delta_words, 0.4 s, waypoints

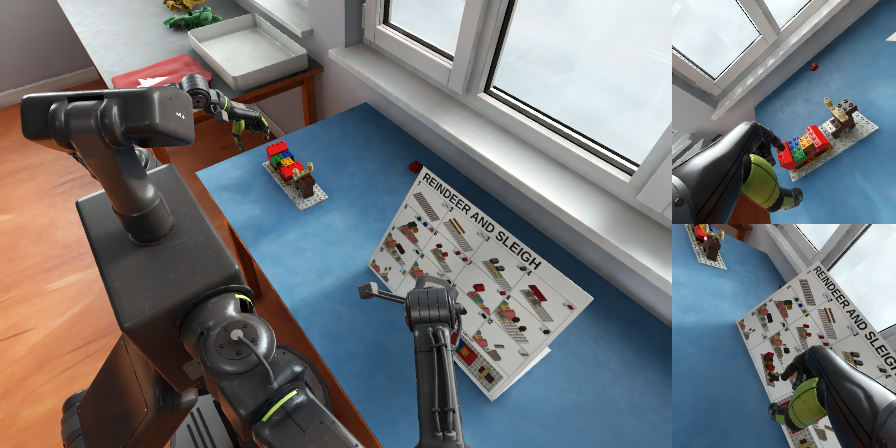R 151 729 395, 1 100 0, 36 0 93, 22, tips 15 21 124, 15 72 125, 6 43 74, -10 40 66, -21 39 60. L -253 717 946, 4 100 2, -84 5 -55, 40, tips 15 -9 124, 15 -84 126, 6 -44 75, -10 -40 66, -21 -39 60. Base. Camera 875, -2 75 66, 100 2 0

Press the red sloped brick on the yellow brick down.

R right 0 open 1t500501500i500499500m499500500r500500500l501500499 L left 20 up 10 near 1 tipaway 0 close 1t500500500i500500500m500500500r500500500l500500500 B500500500
